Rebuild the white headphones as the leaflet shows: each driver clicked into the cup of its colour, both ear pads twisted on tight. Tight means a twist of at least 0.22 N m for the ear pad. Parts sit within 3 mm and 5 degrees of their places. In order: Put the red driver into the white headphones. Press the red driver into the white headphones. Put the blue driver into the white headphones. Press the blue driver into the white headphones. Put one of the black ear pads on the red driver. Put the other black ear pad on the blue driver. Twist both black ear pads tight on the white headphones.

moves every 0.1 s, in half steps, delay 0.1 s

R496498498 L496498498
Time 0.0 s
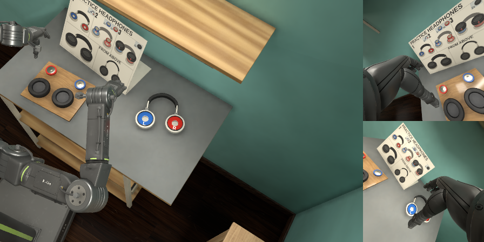C565 R469790395500600500528500596081t513490603i518589604m503590605r489590602l476588586e461762299 L397797451500600500472500404080t513510603i518411604m503410605r489410602l476412586e315743418

E490497
E465491
E432482
E401473
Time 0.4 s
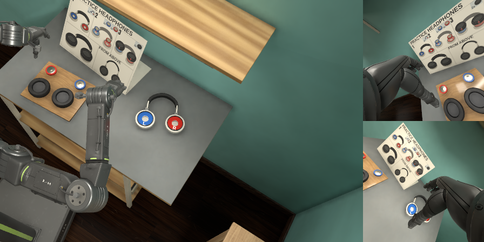C565 R469790395500600500528500596081t513490603i518589604m503590605r489590602l476588586e461762300 L397797451500600500472500404080t513510603i518411604m503410605r489410602l476412586e315743418

E385469
E386469
E407475
E441484
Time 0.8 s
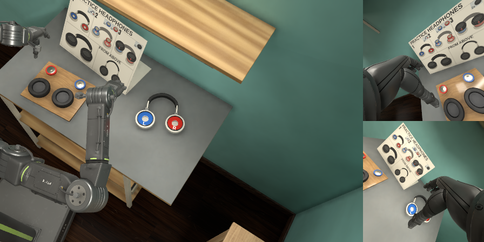C565 R469790395500600500528500596081t513490603i518589604m503590605r489590602l476588586e461762300 L397797451500600500472500404080t513510603i518411604m503410605r489410602l476412586e315743418

hold
hold
hold
hold
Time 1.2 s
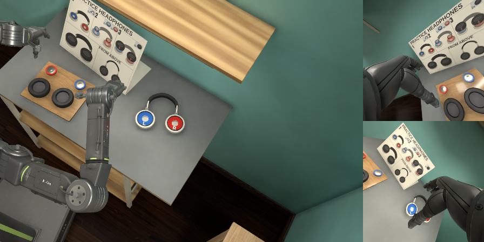C565 R469790395500600500528500596081t513490603i518589604m503590605r489590602l476588586e461762300 L397797451500600500472500404080t513510603i518411604m503410605r489410602l476412586e315743418

R498498498
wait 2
B500497500
B499491499
B499485498
B498479496
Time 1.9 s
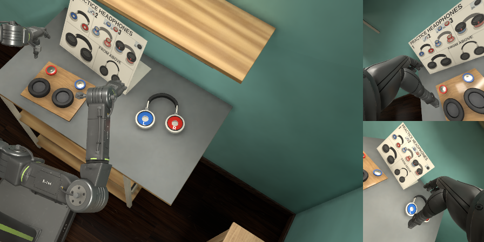C565 R470790395500600500528500596081t513490603i518589604m503590605r489590602l476588586e463762299 L398797450500600500472500404080t513510603i518411604m503410605r489410602l476412586e317743417

B498472496
B497466495
B497462494
L500500498 B497457493
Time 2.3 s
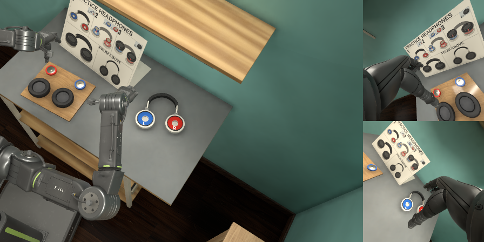C565 R482790389500600500529500596081t513490603i518589604m503590605r489590602l476588586e473762293 L410797445500600500471500404080t513510603i518411604m503410605r489410602l476412586e328743413

B497452493
B496448493
B495445492
B495441492
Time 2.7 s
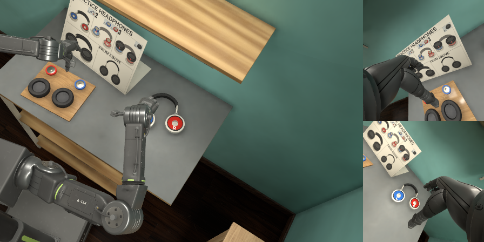C565 R502790379500600500531500595081t513490603i518589604m503590605r489590602l476588586e491762284 L432797437500600500469500405080t513510603i518411604m503410605r489410602l476412586e349743406

B495439491
B495438491
B495437490
B495436491
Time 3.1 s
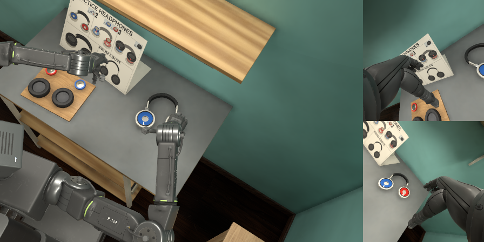C565 R527790365500600500534500594081t513490603i518589604m503590605r489590602l476588586e514762270 L459797425500600500466500406080t513510603i518411604m503410605r489410602l476412586e375743397

B495437491
B495438491
B495439491
B495441491
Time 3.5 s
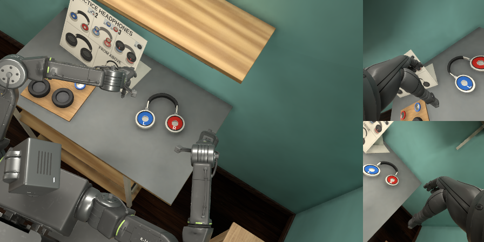C565 R553790350500600500536500593081t513490603i518589604m503590605r489590602l476588586e537762256 L487797412500600500464500407080t513510603i518411604m503410605r489410602l476412586e402743386

B495444492
B496448492
B496452493
B497456493
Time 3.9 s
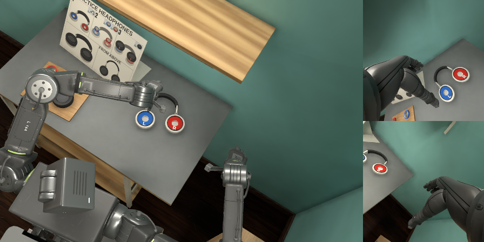C565 R576790336500600500539500592081t513490603i518589604m503590605r489590602l476588586e558762242 L511797399500600500461500408080t513510603i518411604m503410605r489410602l476412586e425743376

L494498500 B497461494
B497467495
B498473496
B499478497
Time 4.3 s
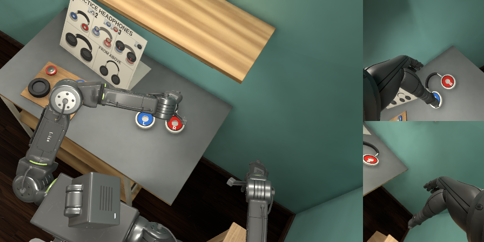C565 R592790326500600500540500591081t513490603i518589604m503590605r489590602l476588586e572762232 L528797390500600500460500408080t513510603i518411604m503410605r489410602l476412586e442743368

B499484498
B499491499
hold
hold
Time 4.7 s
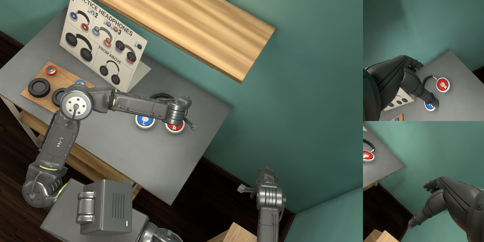C565 R599790322500600500541500591081t513490603i518589604m503590605r489590602l476588586e578762228 L535797387500600500459500409080t513510603i518411604m503410605r489410602l476412586e449743365

hold
hold
hold
hold
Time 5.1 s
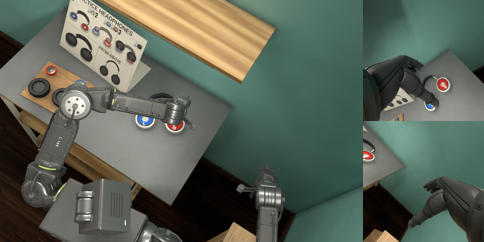C565 R598790322500600500541500591081t513490603i518589604m503590605r489590602l476588586e578762228 L535797387500600500459500409080t513510603i518411604m503410605r489410602l476412586e449743365

hold
hold
hold
E509501
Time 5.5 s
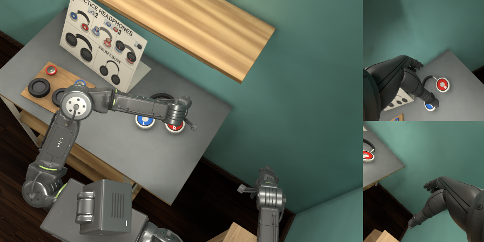C565 R599790322500600500541500591081t513490603i518589604m503590605r489590602l476588586e578762228 L535797386500600500459500409080t513510603i518411604m503410605r489410602l476412586e449743365

E529502
E558504
E589507
E617509
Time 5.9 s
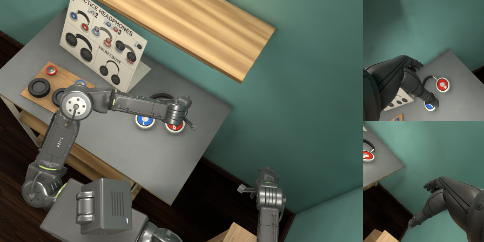C565 R599790322500600500541500591081t513490603i518589604m503590605r489590602l476588586e578762228 L535797387500600500459500409080t513510603i518411604m503410605r489410602l476412586e449743365

E640511
E655512
E663512
E661512
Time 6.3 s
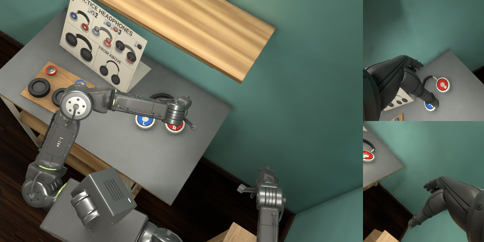C565 R599790322500600500541500591081t513490603i518589604m503590605r489590602l476588586e578762228 L535797387500600500459500409080t513510603i518411604m503410605r489410602l476412586e449743365

E652511
E634510
E609508
E578506
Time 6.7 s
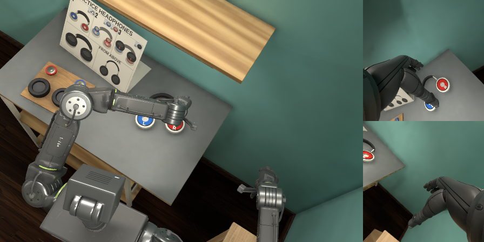C565 R599790322500600500541500591081t513490603i518589604m503590605r489590602l476588586e578762228 L535797387500600500459500409080t513510603i518411604m503410605r489410602l476412586e449743365

E545504
hold
hold
hold
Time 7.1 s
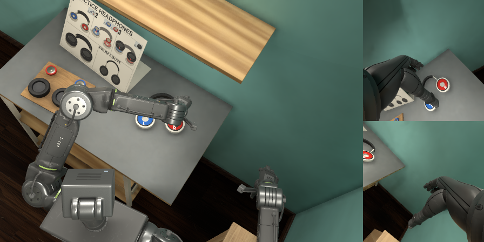C565 R599790322500600500541500591081t513490603i518589604m503590605r489590602l476588586e578762228 L535797387500600500459500409080t513510603i518411604m503410605r489410602l476412586e449743365

hold
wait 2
L486504505
L469508514500498500500
L442518529500494500500
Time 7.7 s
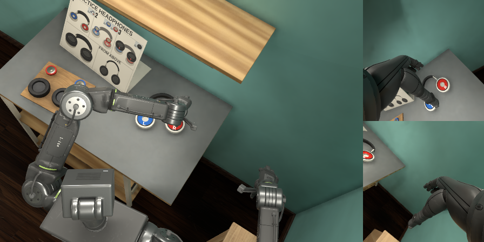C565 R599790322500600500541500591081t513490603i518589604m503590605r489590602l476588586e578762228 L535797387500600500459500409080t513510603i518411604m503410605r489410602l476412586e449743365

L420524539500490500500
L403532550500490500500e424502526
L393536556500488500500e418504525
L390536558500488500500e415508523
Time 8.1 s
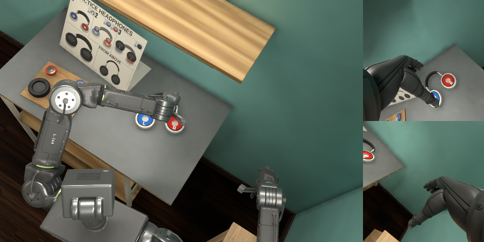C565 R599790322500600500541500591081t513490603i518589604m503590605r489590602l476588586e578762228 L523801393500600500463500407080t513510603i518411604m503410605r489410602l476412586e439743369

L389536556500488500500e413514521
L389536556500488500500e413518517
L388538558500488500500e415522515
L388538558500488502500e415528513
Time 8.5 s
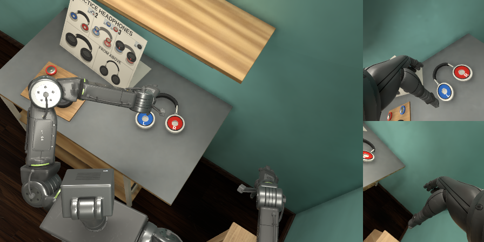C565 R599790322500600500541500591081t513490603i518589604m503590605r489590602l476588586e578762228 L504808403501600500470500405080t513510603i518411604m503410605r489410602l476412586e423745373

L388538558500488502500e411546519
L388538558500488502500
L388538558500488500500
L388538560500488500500e412560505
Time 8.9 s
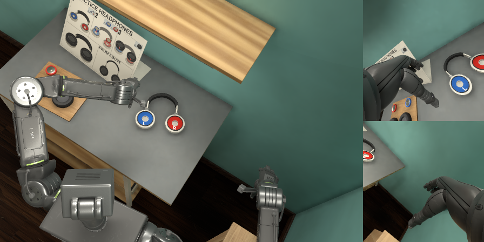C565 R599790322500600500541500591081t513490603i518589604m503590605r489590602l476588586e578762228 L485815413500600500477500403080t513510603i518411604m503410605r489410602l476412586e407751375

L388538558500488500500e416562499
L390538558500488500500e420566495
L388538558500488502500e424564490
L388538558500488502500
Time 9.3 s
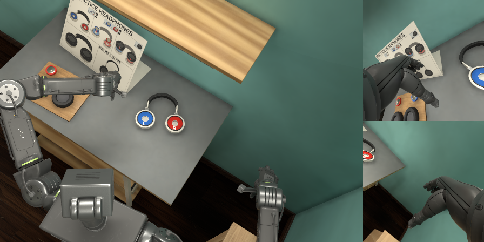C565 R599790322500600500541500591081t513490603i518589604m503590605r489590602l476588586e578762228 L467821424501600500483500401080t513510603i518411604m503410605r489410602l476412586e392762375

L388538558502488500500e439562484
L390538558502488500500
L390538558502488500500
L390538558500488500500
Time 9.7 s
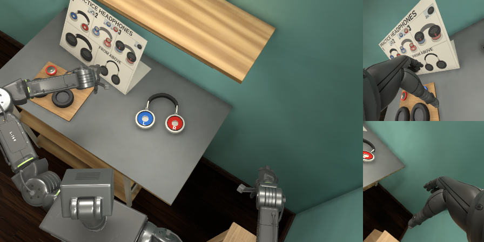C565 R599790322500600500541500591081t513490603i518589604m503590605r489590602l476588586e578762228 L447828434501600500490500400080t513510603i518411604m503410605r489410602l476412586e380772372

L390538558500488500500
L390538558502486500500
L390538558502486502500
L391538556502488502500
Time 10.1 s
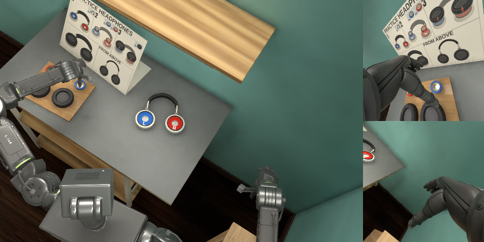C565 R598790322500600500541500591081t513490603i518589604m503590605r489590602l476588586e578762228 L429835445501600499498499400080t513510603i518411604m503410605r489410602l476412586e373779369

L390536558502488500500
L390536558502488500500
L390536558502488500500
L395536554502488502500
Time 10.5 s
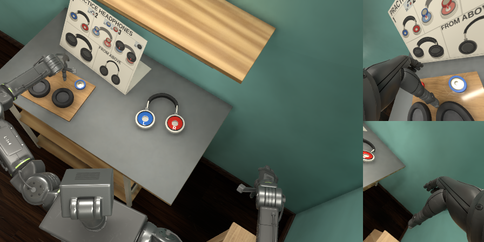C565 R598790322500600500541500591081t513490603i518589604m503590605r489590602l476588586e578762228 L410842455501600500505500400080t513510603i518411604m503410605r489410602l476412586e371783368

L403532550502488500500
L426526540
L448518529502494500500
L473512514
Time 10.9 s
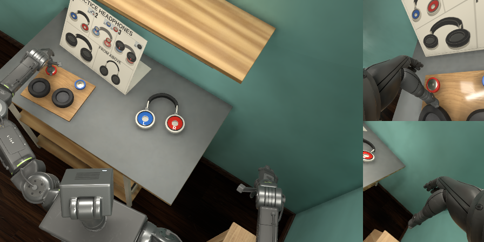C565 R598790322500600500541500591081t513490603i518589604m503590605r489590602l476588586e578762228 L392848464501600500511499401080t513510603i518411604m503410605r489410602l476412586e374786370

L490510505
L498508500
L500506498
L500504498
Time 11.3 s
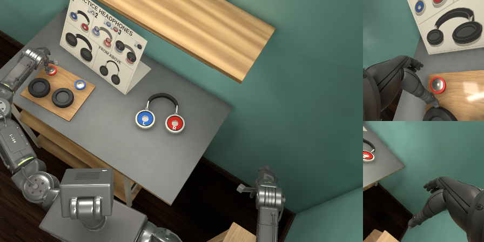C565 R598790322500600500541500591081t513490603i518589604m503590605r489590602l476588586e578762228 L389850466501600500513500401080t513510603i518411604m503410605r489410602l476412586e375788371

hold
hold
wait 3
L500496496
hold
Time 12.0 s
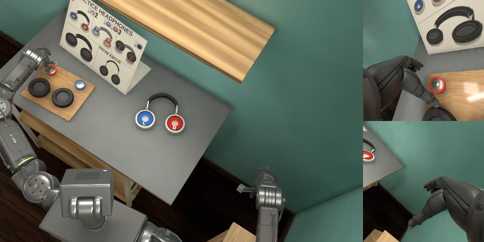C565 R598790322500600500541500591081t513490603i518589604m503590605r489590602l476588586e578762228 L389851466500600500513500401080t513510603i518411604m503410605r489410602l476412586e375788372

L500496496
hold
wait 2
Li501500500r500507501l500501501
Lm501500500r500532497l501517506
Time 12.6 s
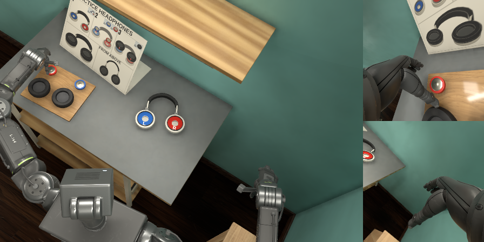C565 R598790322500600500541500591081t513490603i518589604m503590605r489590602l476588586e578762228 L389851466500600500513500401080t513510603i518411604m503410605r489410602l476412586e375788371

Li502500500m502500500r501553476l505544499
Lr502545460l506552476
Lr501521460l504533460
Ll501509469
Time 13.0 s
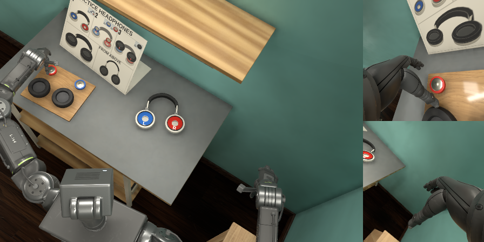C565 R598790322500600500541500591081t513490603i518589604m503590605r489590602l476588586e578762228 L389851466500600500513500401080t513510603i520411604m505410605r491466571l482465574e375788371

Ll500499485
Lr500499497
L500500498t500495501i500508501m500506500r500500498
L500504498t500489501m500511500
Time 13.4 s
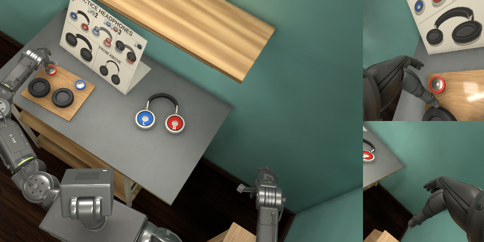C565 R598790322500600500541500591081t513490603i518589604m503590605r489590602l476588586e578762228 L389851466500600500513500401080t513510603i520412604m505411605r491466556l482467551e375788371

L500510498t500492501i500506500m500505500
L500516498t500495500i500503500m500505500
L500522498t500491501i500506501m500505500l500500499
L500526498t500499500i500501500m500502500
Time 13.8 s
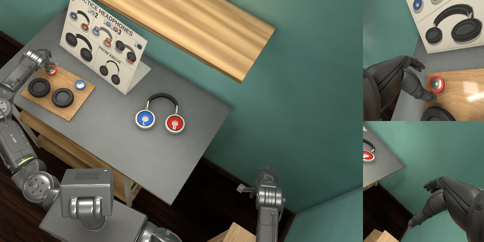C565 R598790322500600500541500591081t513490603i518589604m503590605r489590602l476588586e578762228 L389853466500600500513500401067t513500605i520420605m505420605r491466555l482467550e375788372

L500532500e513508511
L500538500m500499500l501500500e515508515
L498540498
L500540498
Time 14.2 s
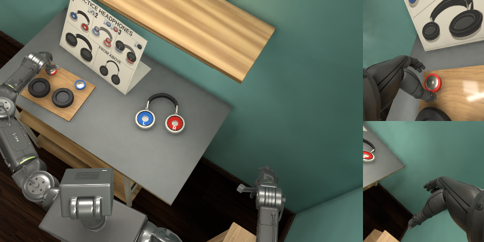C565 R598790322500600500541500591081t513490603i518589604m503590605r489590602l476588586e578762228 L389859466500600500513500401066t513499605i520421605m505421605r491466555l482467550e377790373

L498532498
L500522498
L500512498
hold
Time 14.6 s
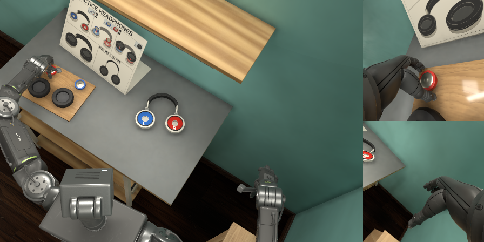C565 R598790322500600500541500591081t513490603i518589604m503590605r489590602l476588586e578762228 L389865466500600500513500401066t513500605i520421605m505421605r491466555l482467550e379792374

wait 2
Lt500498500i500503500m500503500
Lt500492500i500509500m500508500
Lt500488500i500513500m500512500
Lt500489500i500511500m500511500
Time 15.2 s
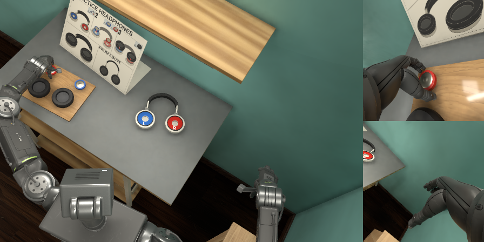C565 R598790322500600500541500591081t513490603i518589604m503590605r489590602l476588586e578762228 L389865466500600500513500401060t513497605i520425605m505425605r491466555l482467550e379793374

Lt500496500i500502500m500502500
Lt500491499i500503500m500502499r500499498l500500498
Lt501484498i499506499m500505498r500500497
Li499508499m500507498
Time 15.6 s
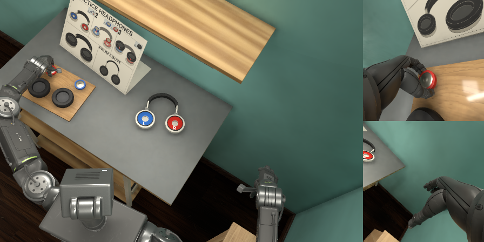C565 R598790322500600500541500591081t513490603i518589604m503590605r489590602l476588586e578762228 L389865466500600500513500401045t513490605i520432605m505432605r491466555l482467549e379793374

Lt501484498i499511499m500509499r500500498l501500498
Lm500509499r500500498
L500496496t501483497r500500498l501500498
L500488496r500500498l500500498
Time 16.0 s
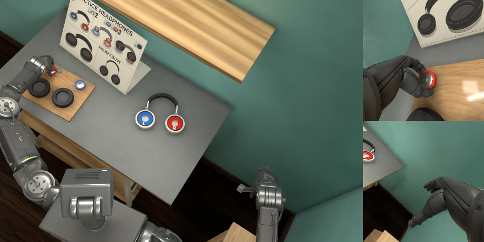C565 R598790322500600500541500591081t513490603i518589604m503590605r489590602l476588586e578762228 L389865466500600500513500401043t513489605i520433605m505433605r492466552l482467547e379793374

L500474498
L500452498r500499498l500500498
L504434496
L519428489500504500500
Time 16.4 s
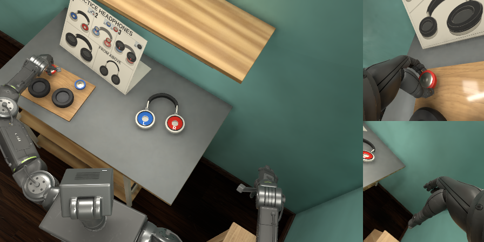C565 R598790322500600500541500591081t513490603i518589604m503590605r489590602l476588586e578762228 L389861466500600500513500401043t513489605i520433605m505433605r492466550l482467545e378791374

L541436482498510500500r500499499l500499499
L570456470498518500500
L594474461500524500500e492482494
L611488454500528500500e498484498
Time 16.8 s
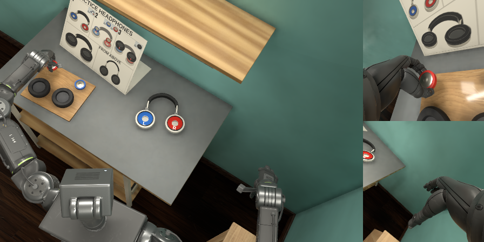C565 R598790322500600500541500591081t513490603i518589604m503590605r489590602l476588586e578762228 L395851464500600500508500400043t513489605i520433605m505433605r492465548l482466543e375787371

L619494451500530500500r500499499l500499500
L621498451498530500500
L621498449498532498500
L623498449498532498500
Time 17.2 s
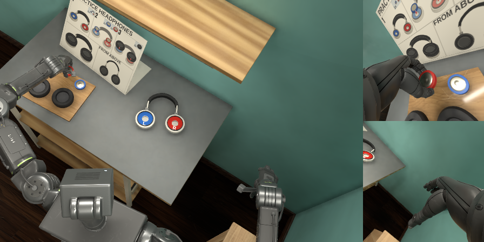C565 R598790322500600500541500591081t513490603i518589604m503590605r489590602l476588586e578762228 L415849456499600500491500400043t513489605i520433605m505433605r492464547l482465543e374785371

L623498449500532498500e529488520
L623498449500530500500
L621498451500530500500
L621498451498532498500
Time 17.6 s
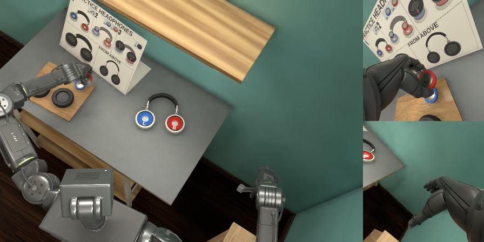C565 R598790322500600500541500591081t513490603i518589604m503590605r489590602l476588586e578762228 L436849448500600500473500404043t513489605i520433605m505433605r492464547l482465543e379783374

L621498451498532498500
L621498449500532498500e556490529
L621496449500530498500e562490530
L619496451500530498500e566488528
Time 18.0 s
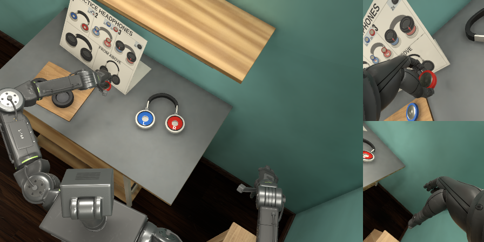C565 R599790322500600500541500591081t513490603i518589604m503590605r489590602l476588586e578762228 L457849440500600500455500411043t513489605i520433605m505433605r492464547l482465543e387782379

L619496451500530500500
L619496451500532500500
L621498451500532500500
L621498451500530498500e587500521
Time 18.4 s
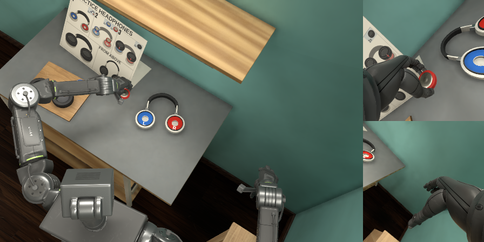C565 R599790322500600500541500591081t513490603i518589604m503590605r489590602l476588586e578762228 L479848432499600500440500420043t513489605i520433605m505433605r492464547l482465543e399781383

L619496451500530498500e591500517
L619496451500530498500e590498511
L619498451500530498500e594504507
L619496451500530498500
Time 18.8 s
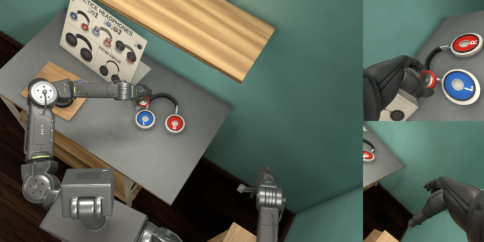C565 R599790322500600500541500591081t513490603i518589604m503590605r489590602l476588586e578762228 L500848423499600500426500433043t513489605i520433605m505433605r492464547l482465543e414780387

L619496451500532498500
L613496452500530498500
L605498456500528498500
L582496465500522498500e575512488
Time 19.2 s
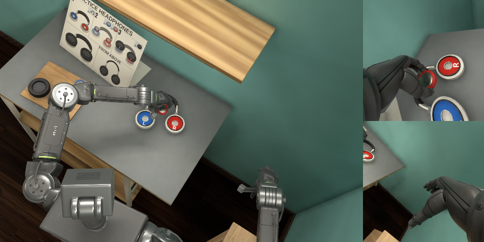C565 R599790322500600500541500591081t513490603i518589604m503590605r489590602l476588586e578762228 L521848415500600500415499448043t513489605i520433605m505433605r492464547l482465543e431782387

L558498475500514498500e555508489
L529502488502508498500
L510506495
L500508500
